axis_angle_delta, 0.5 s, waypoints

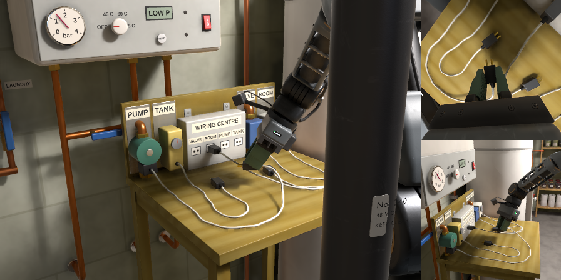R 503 67 69, 18 50 -84, 94 -33 0, 20. Camera -315 355 383, 93 -21 -30, -23 -97 -3

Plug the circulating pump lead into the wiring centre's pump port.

position: 5.2 0.0 2.4; rotation: 0.01 0.00 -1.00 20.6; gripper: 0.0
